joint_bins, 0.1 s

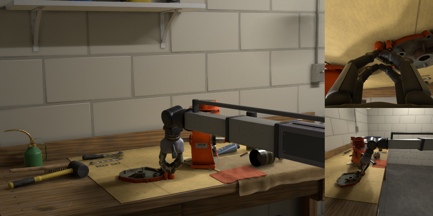R joints 36 180 200 -12 -68 -60, 791 -597 43, 19 -38 -91, 90 44 0, 2, tips 19 -6 147, 18 11 146, -18 6 146, -18 -7 145. Torso joints 799. Camera 245 1074 531, 32 -94 -14, -95 -32 -2

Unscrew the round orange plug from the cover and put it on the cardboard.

131 127 127 143 133 87 0 128 128 128 128 128 128 128 128 128 128 128 128 128
